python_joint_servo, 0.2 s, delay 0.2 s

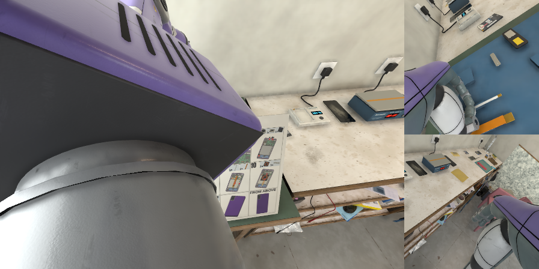R joints 123 24 -66 126 -97 113 -83, 355 -11 1254, 0 0 -100, 100 0 0, 96, tips 15 -12 123, 21 106 124, 4 106 125, -13 107 122. L joints -20 105 -33 80 47 26 54, 309 589 869, 0 0 -100, -99 11 0, 0, tips 17 -40 106, 19 -53 108, 7 -44 70, -10 -41 62. Torso joints 496. Base. Head 70 50. Camera 76 73 1385, 22 61 -76, 94 -34 0
right.servo_j([2.148, 0.413, -1.144, 2.199, -1.696, 1.980, -1.453])
right.gripper.move(0.096)
right.move_thumb(0.015, -0.012, 0.123)
right.move_index(0.021, 0.106, 0.124)
right.move_middle(0.004, 0.106, 0.125)
right.move_ring(-0.013, 0.107, 0.122)
left.servo_j([-0.357, 1.833, -0.574, 1.388, 0.814, 0.454, 0.938])
left.gripper.move(0.000)
left.move_thumb(0.017, -0.040, 0.106)
left.move_index(0.019, -0.053, 0.108)
left.move_middle(0.007, -0.044, 0.070)
left.move_ring(-0.010, -0.041, 0.062)
torso.move(0.496)
base.move(0.000, 0.000, 0.000)
head.move(1.226, 0.867)

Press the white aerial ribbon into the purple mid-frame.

left.servo_j([-0.292, 1.879, -0.655, 1.422, 0.852, 0.469, 0.928])
left.move_thumb(0.017, -0.041, 0.105)
left.move_index(0.019, -0.052, 0.108)
left.move_middle(0.007, -0.043, 0.070)
